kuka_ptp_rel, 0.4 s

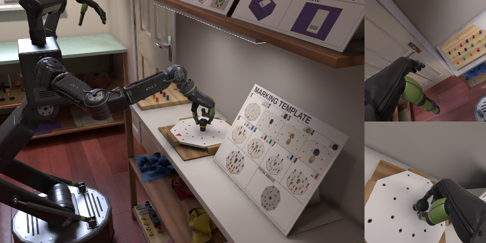R joints 68 67 -46 71 63 -73 16, 554 -559 73, -1 0 -100, 95 -32 -1, 17, tips 14 25 125, 15 69 125, 6 45 70, -10 42 62, -22 41 56. L joints 147 51 -79 119 114 -106 73, 288 174 343, 0 0 -100, -100 0 0, 96, tips 15 12 123, 21 -106 124, 4 -106 125, -13 -107 122, -28 -104 102. Torso joints 326. Base. Camera -25 -1737 685, 35 84 -42, 92 -38 0

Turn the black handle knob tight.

R: PTP_REL {A1 -0.09, A2 0.02, A3 0.02, A4 -0.15, A5 0.09, A6 0.13, A7 -0.13}
R: GRIP(19.7)
R: SET_thumb({thumb_x -14.6, thumb_y 0.7, thumb_z 0.1})
R: SET_index({index_x 13.8, index_y -1.0, index_z 0.0})
L: PTP_REL {A1 0.01, A2 -0.16, A3 -0.02, A4 -0.05, A5 0.00, A6 0.02, A7 0.08}
